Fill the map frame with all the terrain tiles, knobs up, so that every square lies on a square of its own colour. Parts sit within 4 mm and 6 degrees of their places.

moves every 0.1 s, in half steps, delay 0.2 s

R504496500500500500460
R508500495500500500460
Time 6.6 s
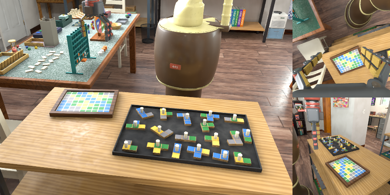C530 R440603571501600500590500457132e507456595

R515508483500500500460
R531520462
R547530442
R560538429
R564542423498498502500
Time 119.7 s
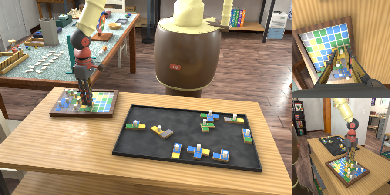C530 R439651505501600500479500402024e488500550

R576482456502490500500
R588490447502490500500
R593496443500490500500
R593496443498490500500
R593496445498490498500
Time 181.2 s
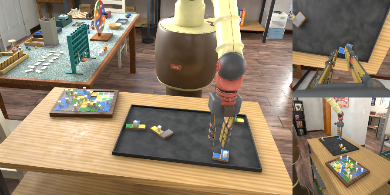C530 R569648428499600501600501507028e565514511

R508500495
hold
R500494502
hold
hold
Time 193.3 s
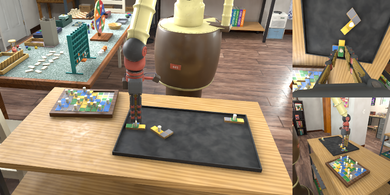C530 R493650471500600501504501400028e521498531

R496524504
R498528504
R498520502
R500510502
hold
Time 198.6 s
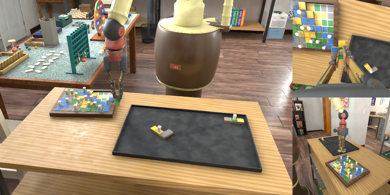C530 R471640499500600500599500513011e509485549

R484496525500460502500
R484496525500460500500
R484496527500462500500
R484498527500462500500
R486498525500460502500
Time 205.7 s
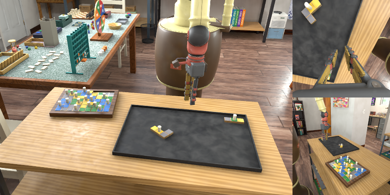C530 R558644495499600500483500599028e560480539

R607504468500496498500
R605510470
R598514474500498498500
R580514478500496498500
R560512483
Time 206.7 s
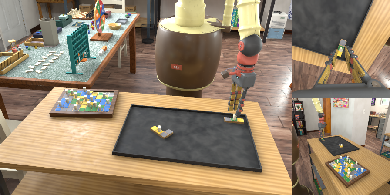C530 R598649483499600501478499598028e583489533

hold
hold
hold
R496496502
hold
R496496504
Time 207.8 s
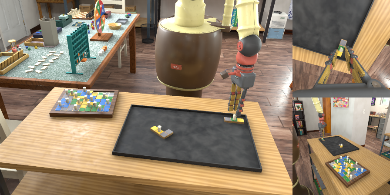C530 R597649483500600500478500598028e582488533

R500530504
R500522504
R500510504
hold
hold
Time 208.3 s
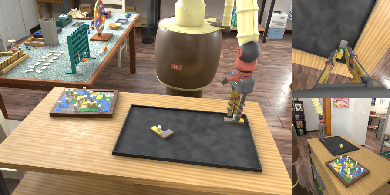C530 R598656483500600501477499597028e583493531

R498494502500500500472
hold
hold
R500498502
hold
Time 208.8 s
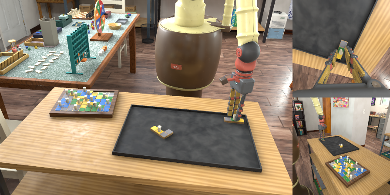C530 R597656483500600501477499597028e583493531

hold
hold
hold
hold
hold
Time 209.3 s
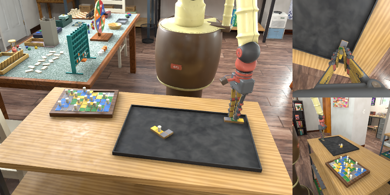C530 R597656483500600501477499597012e583493531

hold
hold
R500480504
R500462504
R498440502
R494432504500502500500
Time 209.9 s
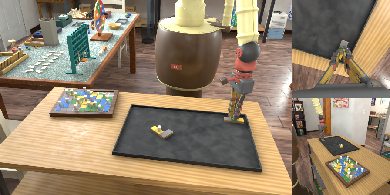C530 R598654483500600501477499597011e583490532

R483440509500512500500
R469458514500522500500
R450478520502530500500
R436490525502536500500
R430496528500540500500
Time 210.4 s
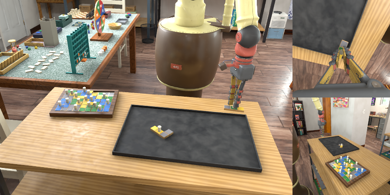C530 R593640485500600500488500599011e578480539

R429496530500540500500
R429496530500540502500
R430496528500540502500
R430498528500540502500
R430498528500540500500
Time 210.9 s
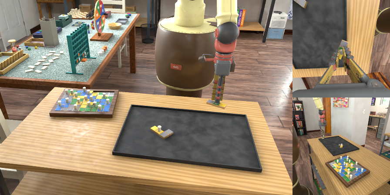C530 R574640491501600500525500597011e567477541

R430498528502540500500
R430496528500540502500
R430496528500538502500
R429496530500538502500
R428496528502540502500
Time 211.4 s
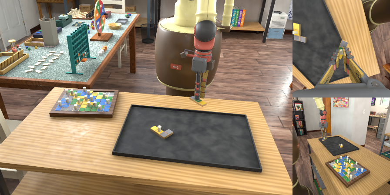C530 R556640498501600500558500581011e556475544

R430498528502540502500
R430498528500540500500
R430498528500540500500
R429496530500540502500
R429496530502540502500
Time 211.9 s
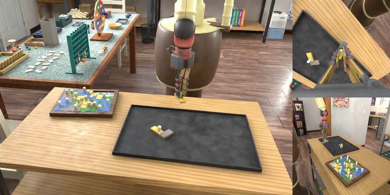C530 R537640505501600500584499555011e544474547

R430496528502540502500
R428498526500538502500
R430498528500538502500
R429496530500540500500
R430496528500540500500
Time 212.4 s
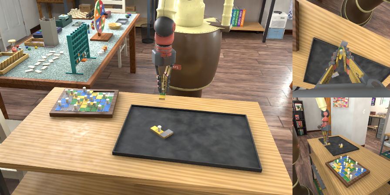C530 R518640512501600500598499521011e532474552

R430498528502540502500
R430498528502540502500
R430496528500540502500
R430496528500540502500
R430496528502540500500
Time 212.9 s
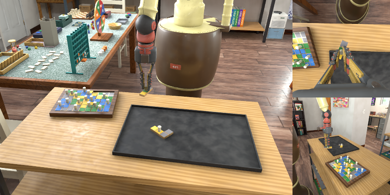C530 R499640519501600500599499484011e521475557

R430498528502540500500
R430498527500540502500
R432498527500538502500
R430494527500538502500
R432496529502540502500
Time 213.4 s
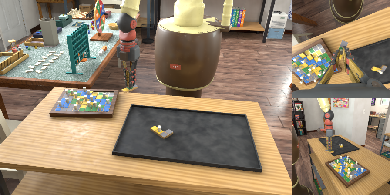C530 R480640526501600500586499449011e510477562

R432498529502540500500
R432500527500540500500
R432502527500540502500
R436506527500538502500
R440510525500538502500
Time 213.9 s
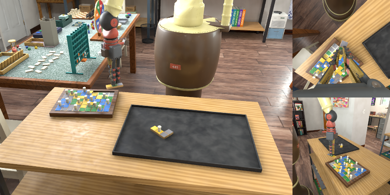C530 R461641533502600500562499421011e500480567

R452512520500532502500
R465508515502524502500
R479504508502514502500
R490500505
hold
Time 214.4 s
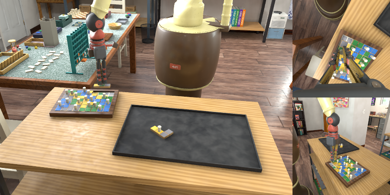C530 R447644538501600500537500407011e493485569

hold
R502496502
hold
hold
hold
R504496500
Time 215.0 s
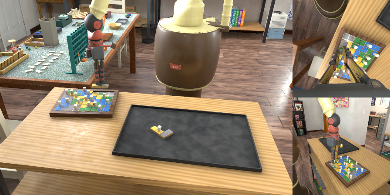C530 R446644539501600500536500407011e492485569

R506496498
hold
hold
hold
R504514502
R504532502
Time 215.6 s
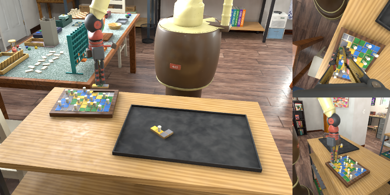C530 R447644538501600500536500407011e492485569

R504536502
R502528500498498500500
R502520502
R500512504
R500506502
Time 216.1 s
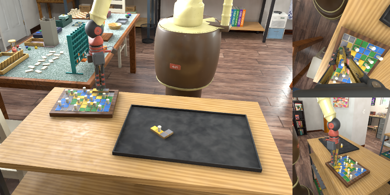C530 R447652538501600500537499407011e489491567

R502504502
R504502502
hold
hold
R504500502500500500513
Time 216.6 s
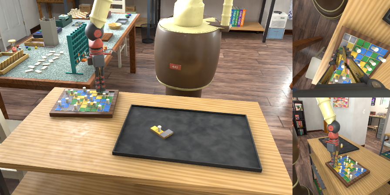C530 R446654539501600500537499407011e488492567

hold
hold
hold
hold
hold
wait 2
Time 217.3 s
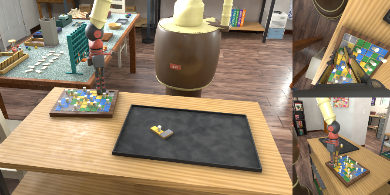C530 R446654539501600500537499407024e488493567

R502490500
R502480500
R506466498
R511456493500498500500
R524456476500492500504
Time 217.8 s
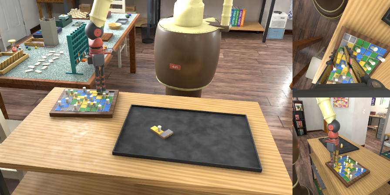C530 R447651539501600500537499407024e490490568

R546468453502486500500
R564482433502480500500
R573492420500478500500
R577496416498478500500
R579496418498476500500
